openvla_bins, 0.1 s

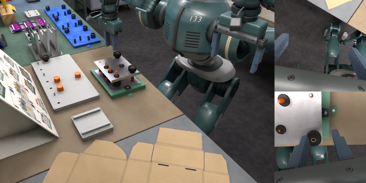R -112 -200 1163, 0 80 60, -66 -45 60, 42. L 267 -88 747, -1 80 60, -70 -43 57, 110. Base. Camera 657, 0 -80 -60

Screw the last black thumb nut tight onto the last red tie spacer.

116 126 129 129 119 120 97 128 128 128 128 128 128 255 128 128 128
